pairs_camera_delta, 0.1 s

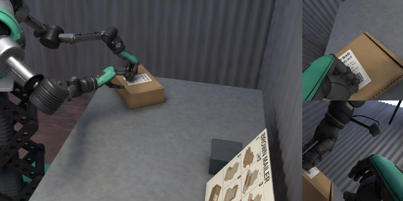R -114 -80 1644, 75 34 56, 45 -89 -7, 30, tips 15 24 125, 21 69 126, 4 70 125, -13 70 121, -27 72 109. L -101 -101 1776, -13 92 36, -94 1 -35, 0, tips 14 -41 124, 21 -50 126, 4 -49 124, -12 -50 121, -27 -52 110. Base. Camera 1727, 4 -85 -53

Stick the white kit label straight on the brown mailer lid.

R: position x=+0 y=+0 z=+1 rotation rx=+0.0 ry=+0.0 rz=+0.1 grip=-1 thumb thumb_x=+0 thumb_y=+1 thumb_z=+0 index index_x=+0 index_y=+0 index_z=+0 middle middle_x=+0 middle_y=+0 middle_z=+0 ring ring_x=+0 ring_y=+0 ring_z=+0 little little_x=+0 little_y=-1 little_z=+0 | L: position x=+12 y=-3 z=+12 rotation rx=+0.0 ry=-0.4 rz=+0.5 thumb thumb_x=+0 thumb_y=-3 thumb_z=-1 index index_x=-1 index_y=+1 index_z=-1 middle middle_x=+0 middle_y=+0 middle_z=+1 ring ring_x=+0 ring_y=-1 ring_z=+1 | base forward=+0 left=+0 turn_left=+0.0
